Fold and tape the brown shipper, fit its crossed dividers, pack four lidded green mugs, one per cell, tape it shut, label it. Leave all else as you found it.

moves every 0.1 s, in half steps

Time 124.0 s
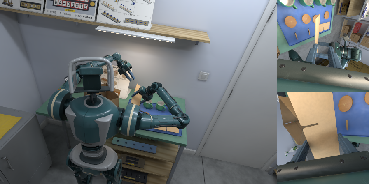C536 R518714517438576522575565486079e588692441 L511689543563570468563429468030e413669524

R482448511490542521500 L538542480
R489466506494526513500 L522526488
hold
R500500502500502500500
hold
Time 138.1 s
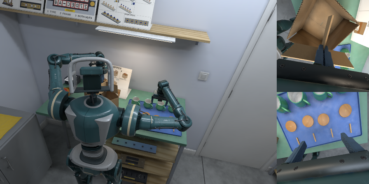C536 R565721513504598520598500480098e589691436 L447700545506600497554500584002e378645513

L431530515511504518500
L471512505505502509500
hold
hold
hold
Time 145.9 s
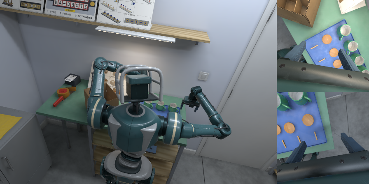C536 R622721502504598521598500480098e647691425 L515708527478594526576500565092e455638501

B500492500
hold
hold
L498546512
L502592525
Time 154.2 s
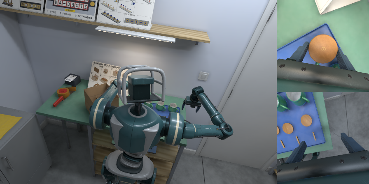C536 R624721501504598520598500480098e649692425 L522760570473591532577500564076e481683510

L503440492500518500500e475446506
L508432477500538500500e456430507
L513440460500556500500e440434506
L517450448500564500500e437442501
L518456444500564500500e441452498
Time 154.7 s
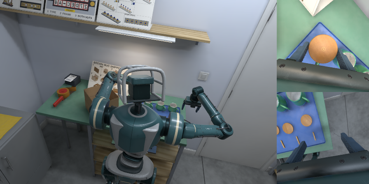C536 R623721501504598520598500480098e648691425 L525745563487591541595500531076e468667512

L518460440498564500500e446458495
L520462441498564500500e448466493
L521462439500566500500e453470492
L521462439500566500500e451476492
L519462438500564500500e457480491
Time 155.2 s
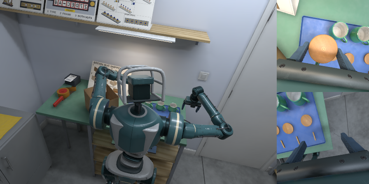C536 R624721501504598521598500480098e649691425 L530735547512591541596500471076e455658510

L521462439500564500500e461484491
L526460442500564498500e467488492
L532458445500564498500e479492494
L539460448500566500500e490496496
L547458453500566500500e504502501
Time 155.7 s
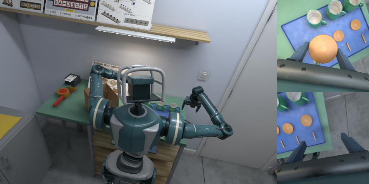C536 R623721501504598520598500480098e649691425 L538725532533591526563500422076e448656508

L552460458500566500500e513506504
L555460465502564500500
L556462467502564498500
L556462467500566498500
L554462469500566498500
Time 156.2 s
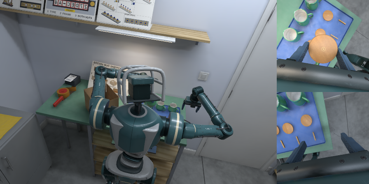C536 R624721501504598520598500480098e649691425 L552715522542591503508499400076e455659510

L554462469502564500500e556516505
L554462469502564500500e567510501
L554462469502566498500e574508496
L552464468500566498500e579508491
L548466470500560498500e579506487
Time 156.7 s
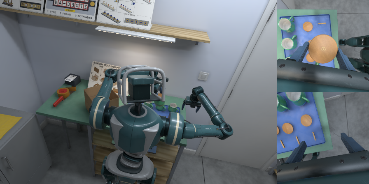C536 R624721501504598520598500480098e649692425 L566705514536591478450499414076e473663510

L530476481502538498500e553500489
Le519498495
L500498500500502500500
hold
L500500500
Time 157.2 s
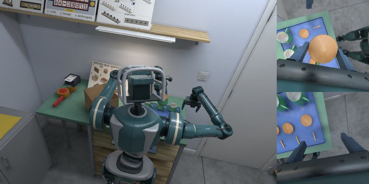C536 R623721501504598520598500480098e648692425 L570702511532591472436500424076e480663508

hold
B500501502
B501503507
B502506511
B502508514
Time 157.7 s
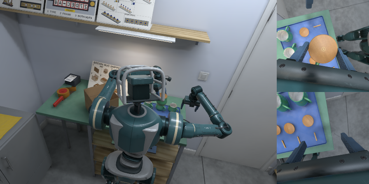C536 R621721504504598521598500482098e647692428 L567702513532591473437500422076e477663509

B502509514
B502508513
B502506510
B501503506
hold
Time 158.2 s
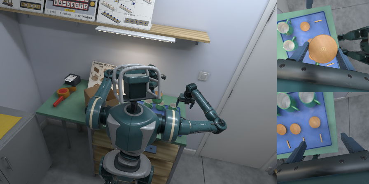C536 R613721510503598521599500486098e643692435 L559703517534591474440500420076e470663509

hold
hold
hold
hold
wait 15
B500502503
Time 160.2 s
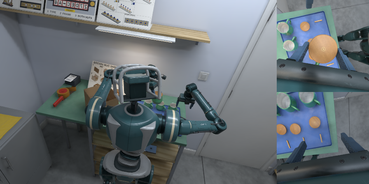C536 R614721510503598521599500486098e643692435 L560702517534591474440500420076e470663509

B501508513
B501516527
B501524539
B502529546
B502531549
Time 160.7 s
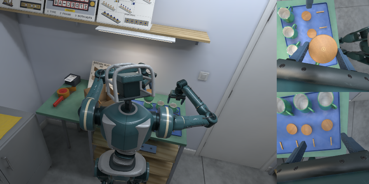C536 R594721522501598521600500497098e631692450 L540702523536591478449500414076e451663506

B502529547
B501525540
B501518529
B500510516
B501505509
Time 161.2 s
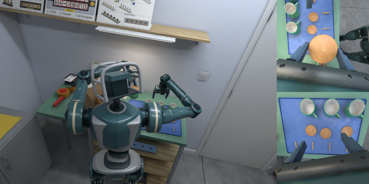C536 R567721534498598521600500509098e614692468 L513702528539590483460500408076e428663499

B504508516
B508516530
B510525543
B512530551
B512531552
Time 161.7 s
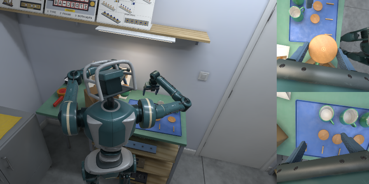C536 R544721545496598520598500521098e597692485 L491703533540591488472499404076e409663494

B511527547
B508521537
B505513523
hold
hold
